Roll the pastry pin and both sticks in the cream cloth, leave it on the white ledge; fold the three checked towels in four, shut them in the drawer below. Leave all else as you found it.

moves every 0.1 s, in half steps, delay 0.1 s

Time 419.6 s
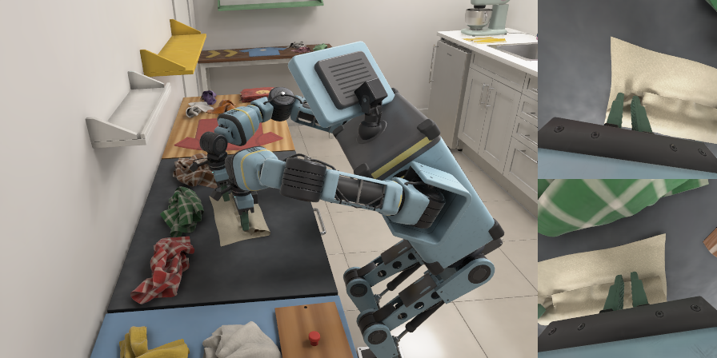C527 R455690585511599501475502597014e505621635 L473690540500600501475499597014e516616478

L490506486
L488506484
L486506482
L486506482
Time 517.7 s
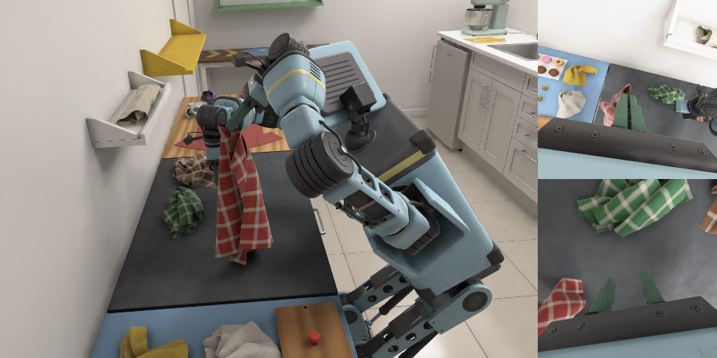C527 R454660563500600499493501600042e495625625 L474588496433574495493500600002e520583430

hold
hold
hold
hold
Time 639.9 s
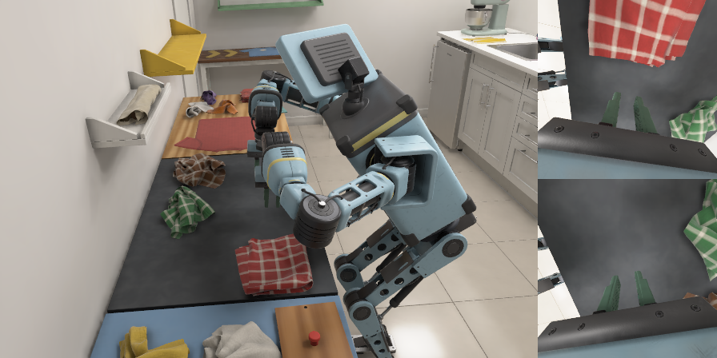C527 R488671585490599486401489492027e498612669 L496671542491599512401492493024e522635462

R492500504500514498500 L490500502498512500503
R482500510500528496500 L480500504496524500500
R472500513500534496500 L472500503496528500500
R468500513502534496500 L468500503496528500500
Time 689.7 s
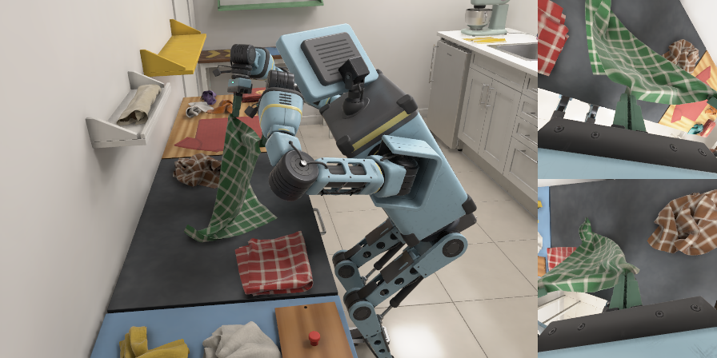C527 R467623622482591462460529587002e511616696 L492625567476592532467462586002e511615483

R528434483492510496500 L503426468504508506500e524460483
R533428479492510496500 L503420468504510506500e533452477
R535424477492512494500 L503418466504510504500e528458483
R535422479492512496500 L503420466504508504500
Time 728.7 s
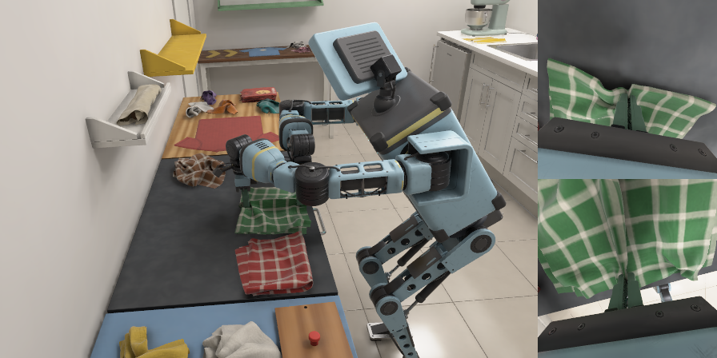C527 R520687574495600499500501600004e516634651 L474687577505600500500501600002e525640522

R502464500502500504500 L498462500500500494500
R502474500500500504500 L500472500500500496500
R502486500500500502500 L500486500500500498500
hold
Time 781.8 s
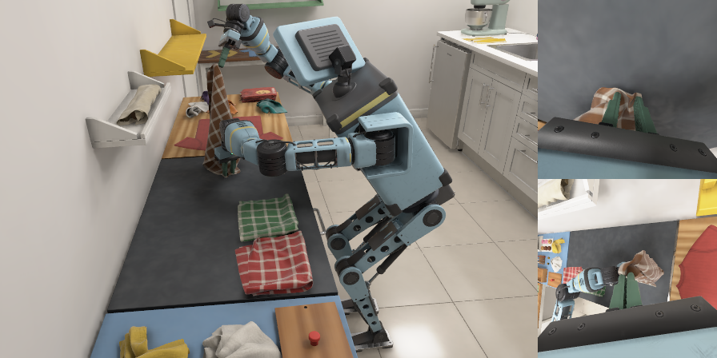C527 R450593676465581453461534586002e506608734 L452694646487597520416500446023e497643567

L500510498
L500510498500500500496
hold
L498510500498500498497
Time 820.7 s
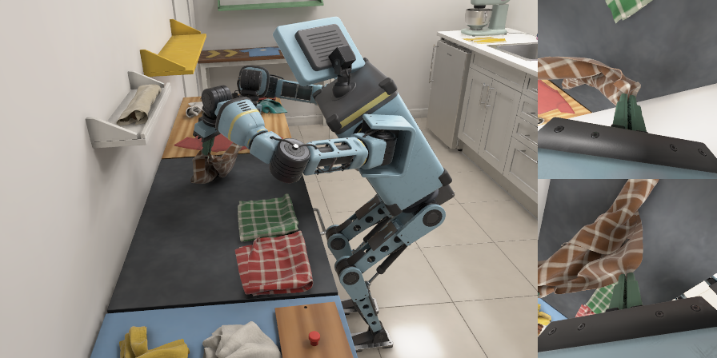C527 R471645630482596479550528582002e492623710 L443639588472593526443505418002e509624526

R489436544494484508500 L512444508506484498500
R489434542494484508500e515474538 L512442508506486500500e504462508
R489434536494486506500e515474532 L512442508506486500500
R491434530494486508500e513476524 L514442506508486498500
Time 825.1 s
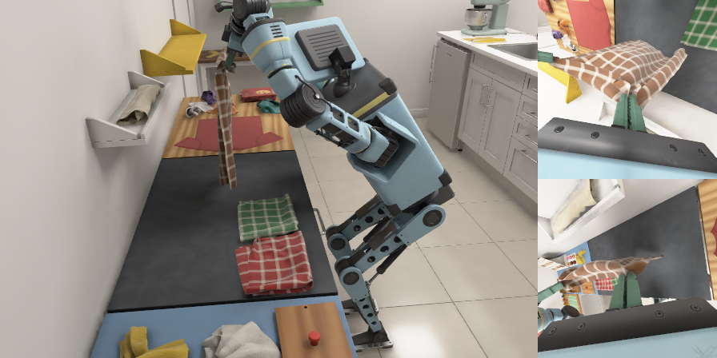C527 R462573652470581450490549587002e506591715 L466572595463581546491546412002e519590536

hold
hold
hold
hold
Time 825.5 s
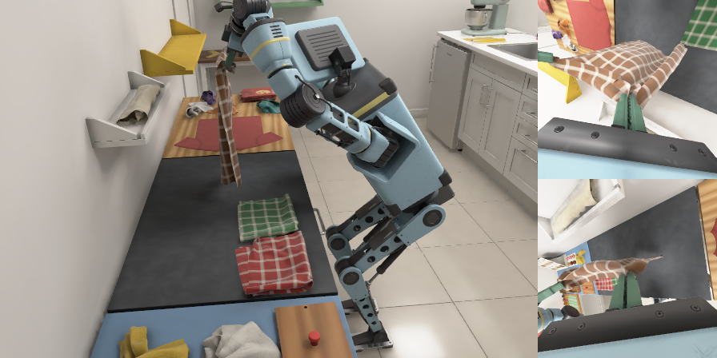C527 R462573652470581450490549587002e506591715 L466572595463581546491546412002e519590536

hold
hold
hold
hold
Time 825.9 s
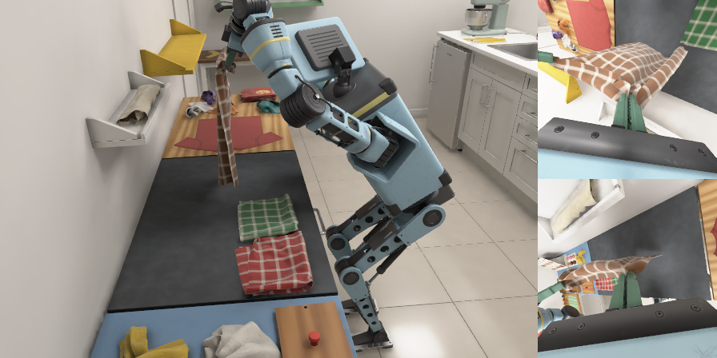C527 R462573652470581450490549587002e506591715 L466572595463581546491546412002e519590536

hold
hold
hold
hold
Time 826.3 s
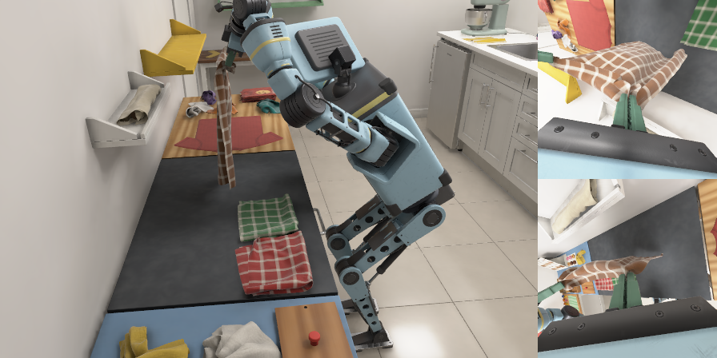C527 R462573652470581450490549587002e506591715 L466572595463581546491546412002e519590536

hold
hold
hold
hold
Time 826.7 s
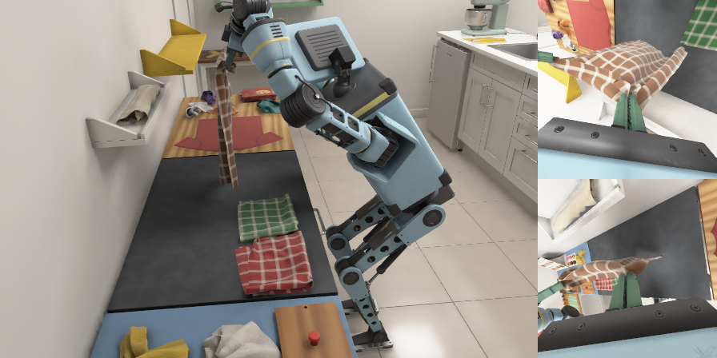C527 R462573652470581450490549587002e506591715 L466572595463581546491546412002e519590536

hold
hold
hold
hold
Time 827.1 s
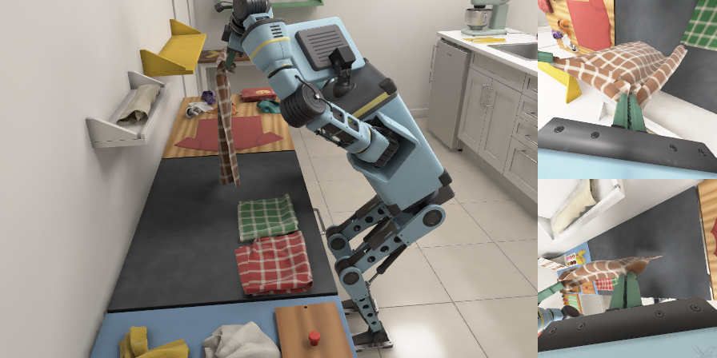C527 R462573652470581450490549587002e506591715 L466572595463581546491546412002e519590536

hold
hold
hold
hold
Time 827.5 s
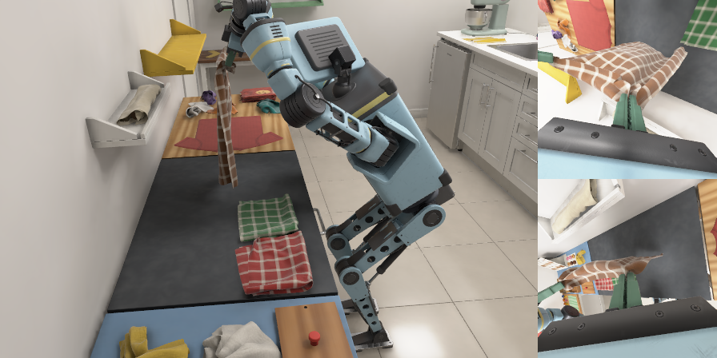C527 R462573652470581450490549587002e506591715 L466572595463581546491546412002e519590536

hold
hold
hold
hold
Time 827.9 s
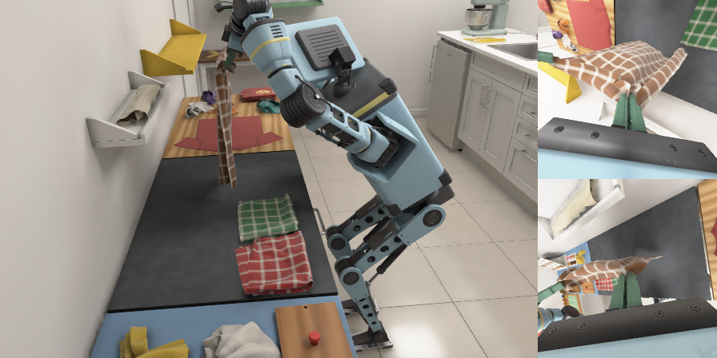C527 R462573652470581450490549587002e506591715 L466572595463581546491546412002e519590536

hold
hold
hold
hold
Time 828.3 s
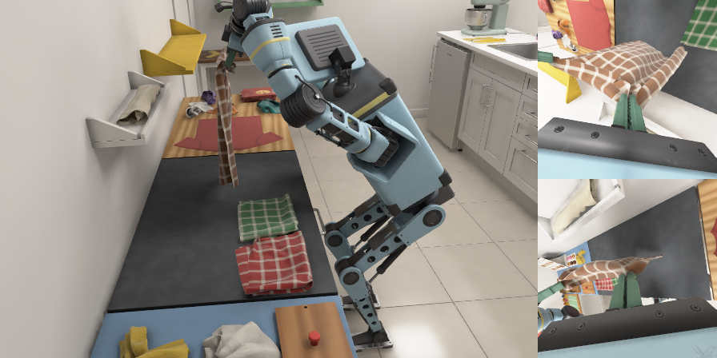C527 R462573652470581450490549587002e506591715 L466572595463581546491546412002e519590536

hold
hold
B495497500
B485492500
B473486500
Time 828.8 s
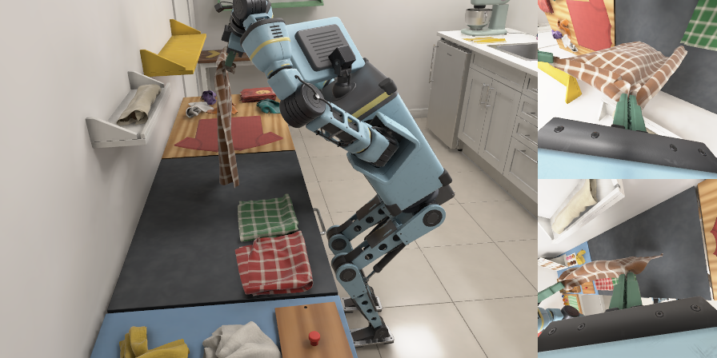C527 R463574653470582451491549587002e508591716 L467573595464581546491546412002e522590537

B462481499
B454476499
B449474500
B447473500
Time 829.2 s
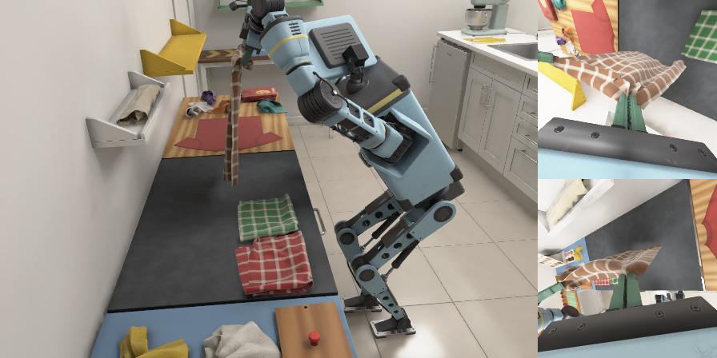C527 R481573663470581451491549587002e527591728 L485572606464581546491546412002e540590549

B449474499
L500500498 B455477499
R498500498500498500500 B463481500
R494502496 B474486500
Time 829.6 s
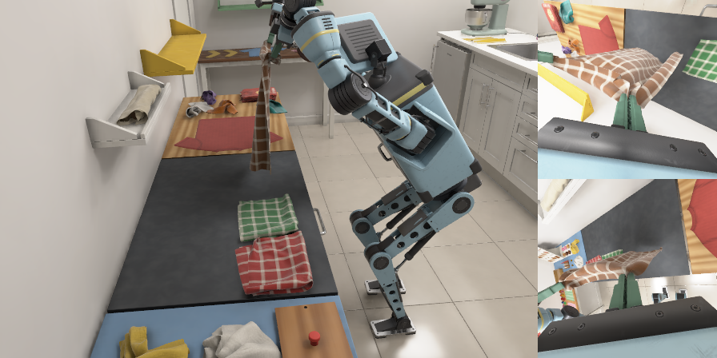C527 R502573677469581450490549586002e547591740 L506572619463581546491546412002e560590560

B487493500
hold
hold
hold
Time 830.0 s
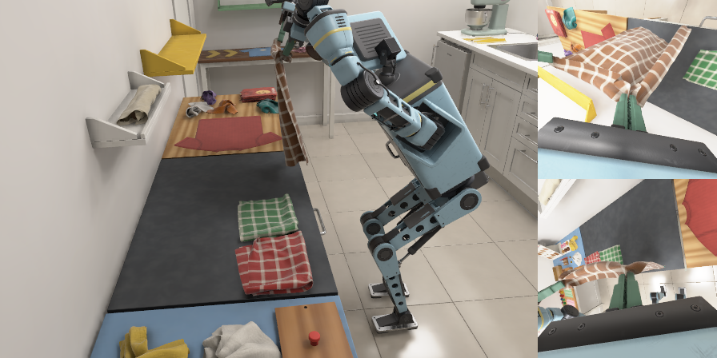C527 R507573679470581450490549586002e550591741 L511572622463581546491546412002e563590562

hold
hold
hold
hold
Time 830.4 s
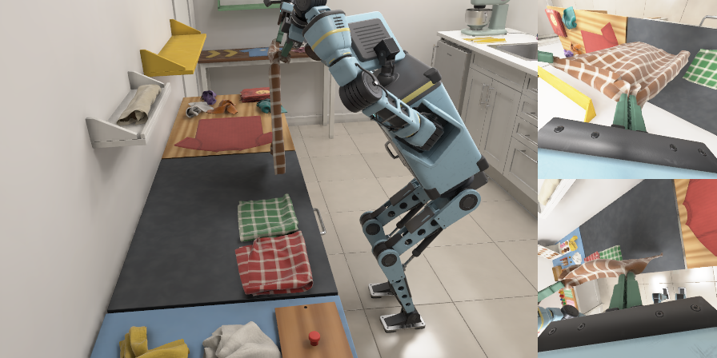C527 R507573679470581450490549586002e550591741 L510572622463581546491546412002e563590562

hold
hold
hold
hold
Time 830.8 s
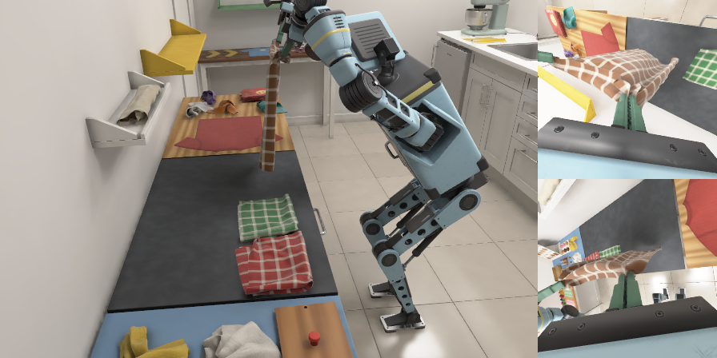C527 R507573679470581450490549587002e550591741 L510572622464581546491546412002e563590562

hold
hold
hold
R514498500500498496500 L514500498502500496500
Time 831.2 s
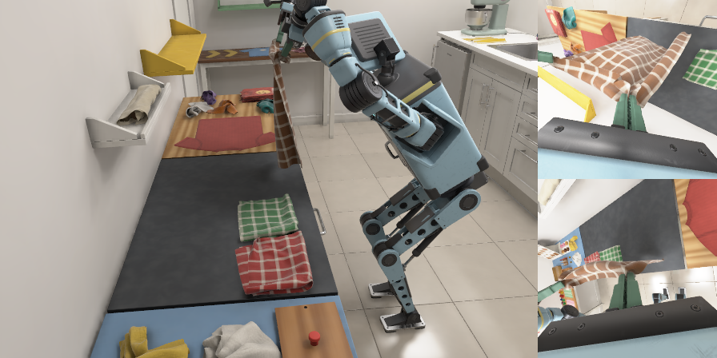C527 R507573679470581450490549587002e550591741 L510572622464581546491546412002e563590562

R528498503500498494500 L530500497502498492500
R540498503498498494500 L542500495502498490500
R546498505498498492500 L548498497502500490500
R550498505500496490500 L550498497502500490500
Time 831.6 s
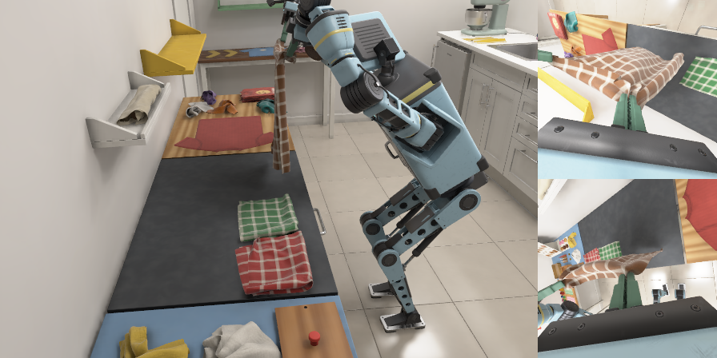C527 R513573680474582449491550586002e551592744 L517573621468582547494548412002e565590559

R552498505500496492500 L554500495502498490500
R552496503498498492500 L554500497504498490500
R550496505498498492500 L550500499504500490500
R542500505500496492500 L542500501502500490500
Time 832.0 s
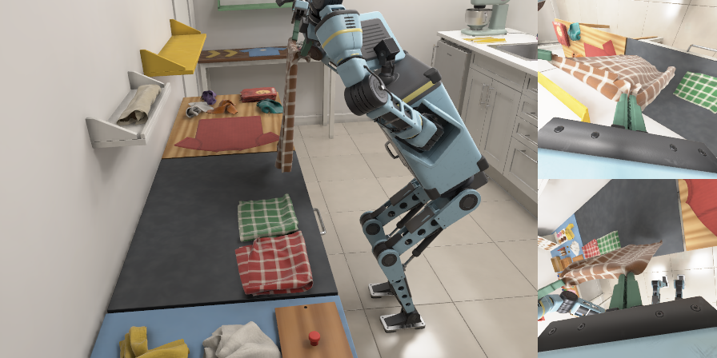C527 R525572681480583449493551586002e552592746 L529572620473583548499550413002e567591555

R536500503500498492500 L538500503502500492500
R532500501500498494500e508498512 L534500503502502494500
R532502503500498496500 L532502501500502494500
R532502503500498496500 L532504503500500494500
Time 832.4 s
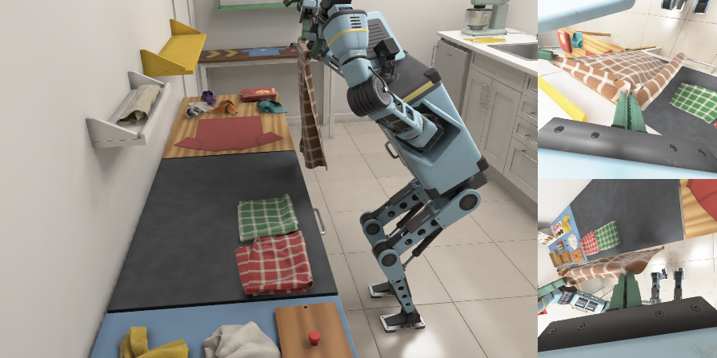C527 R533573681485584449494551586002e553591749 L537573620478584550501551414002e568591553

R530502503498498496500 L530502503502500496500
R526504501500498496500 L526502503502502496500
R522504501500498494500 L522504503500502494500
R518502500 L518504500500502494500
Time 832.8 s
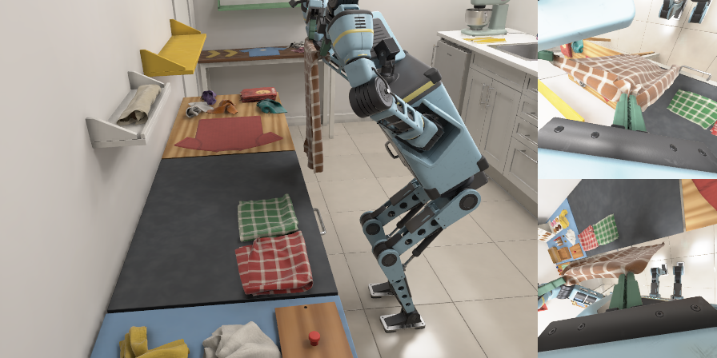C527 R539574682488585448495551586002e553592750 L544573621481584550502551414002e569591552

R512502502500498496500 L512502500
hold
R502500500500500498500 L502500500500500498500
hold
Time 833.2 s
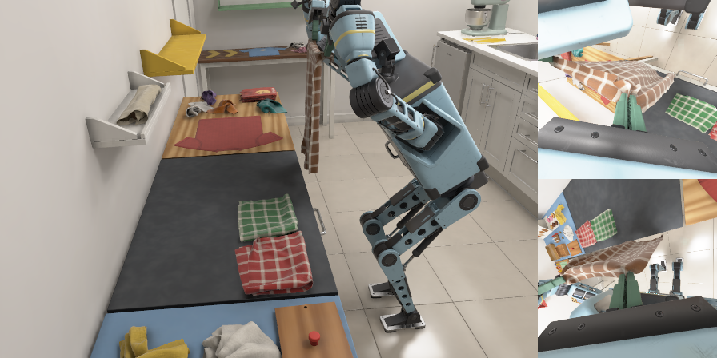C527 R541574682491585448495552586002e553592750 L546574621483585550502551414002e569592552

hold
hold
hold
hold
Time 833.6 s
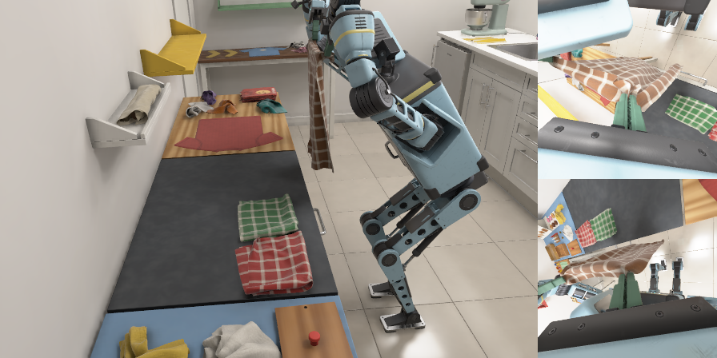C527 R542574682491585448496552586002e553592750 L546574621484585550503551414002e569592552

hold
hold
hold
hold
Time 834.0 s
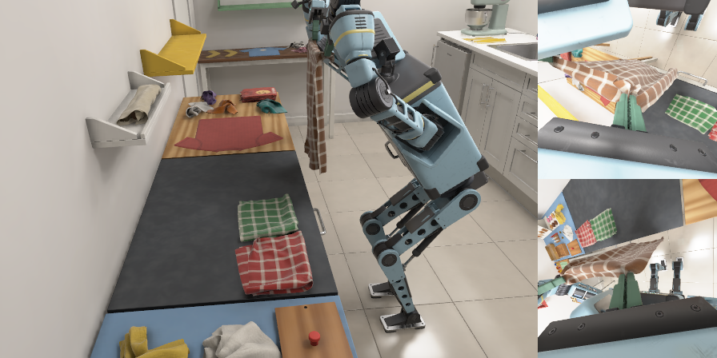C527 R542574682491585448496552586002e553592750 L546574621484585550503551414002e569592552

hold
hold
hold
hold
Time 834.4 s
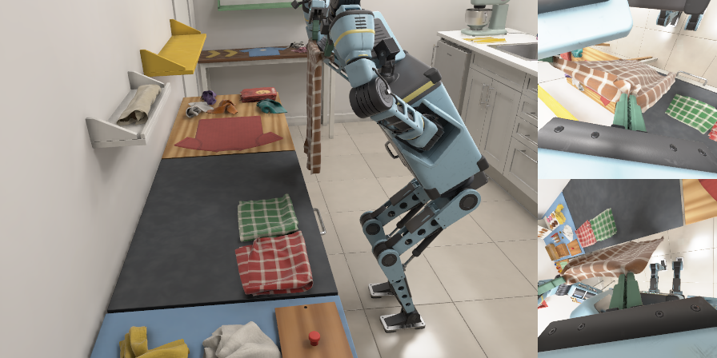C527 R542574682491585448496552586002e553592750 L546574621484585550503551414002e569592552

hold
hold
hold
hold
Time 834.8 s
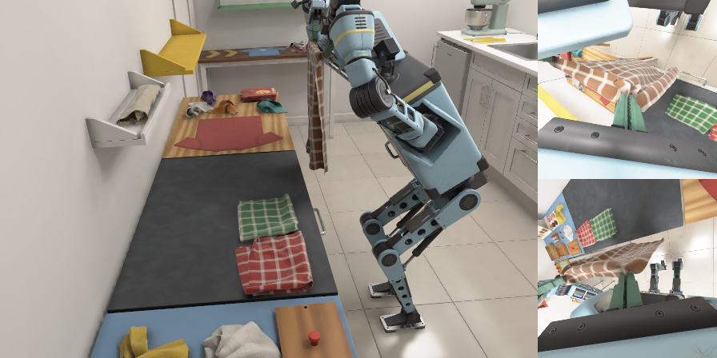C527 R542574682491585448496552586002e553592750 L546574621484585550503551414002e569592552

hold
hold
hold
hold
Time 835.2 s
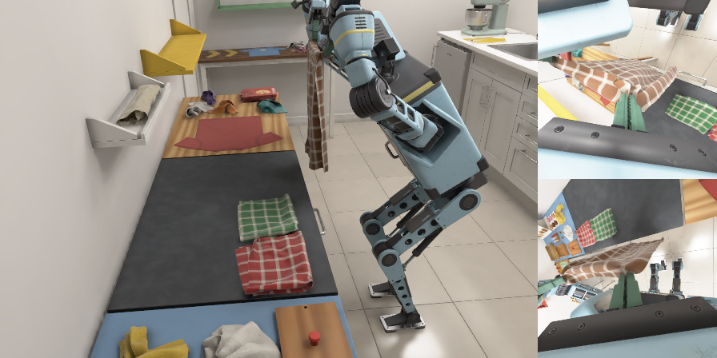C527 R542574682491585448496552586002e553592750 L546574621484585550503551414002e569592552

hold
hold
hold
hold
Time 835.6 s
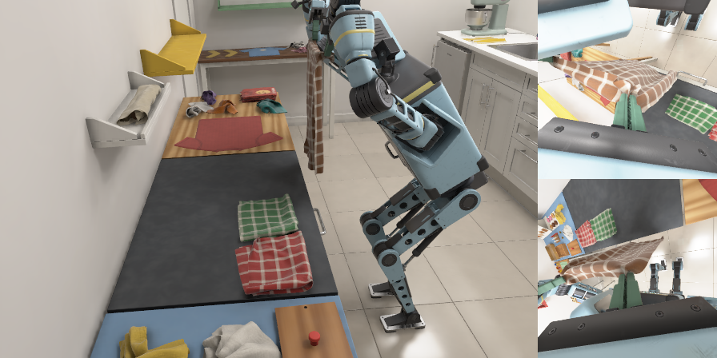C527 R542574682491585448496552586002e553592750 L546574621484585550503551414002e569592552

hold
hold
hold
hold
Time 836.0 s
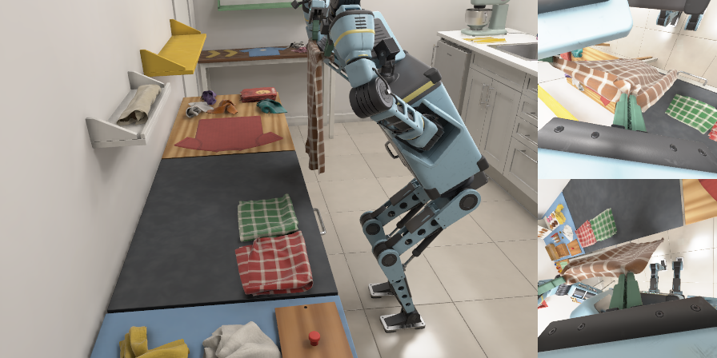C527 R542574682491585448496552586002e553592750 L546574621484585550503551414002e569592552

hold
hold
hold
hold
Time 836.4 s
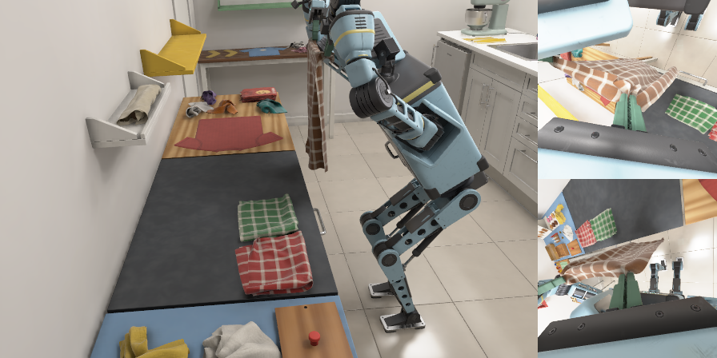C527 R542574682491585448496552586002e553592750 L546574621484585550503551414002e569592552

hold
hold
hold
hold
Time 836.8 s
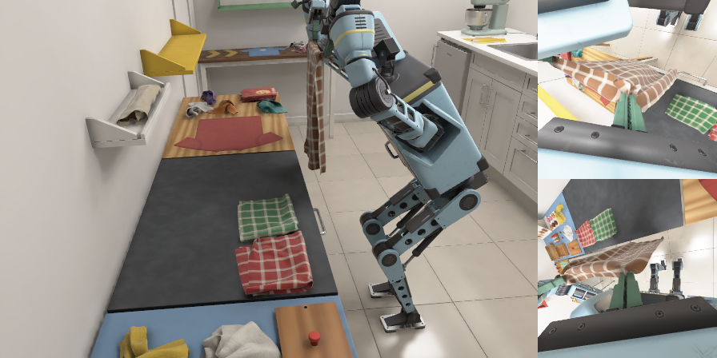C527 R542574682491585448496552586002e553592750 L546574621484585550503551414002e569592552

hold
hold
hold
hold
